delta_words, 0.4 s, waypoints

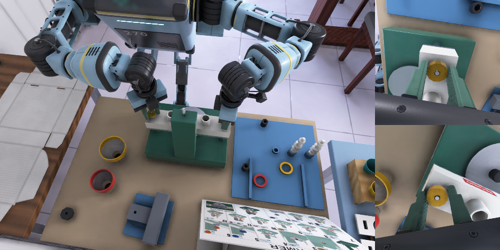R -127 683 450, 0 100 0, 87 0 50, 31. L 120 683 414, 0 100 0, -23 0 -97, 30. Base. Camera 871, -1 86 51, 100 1 0

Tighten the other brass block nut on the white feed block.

R right 0 cw 9 close 31 L right 0 cw 9 close 30
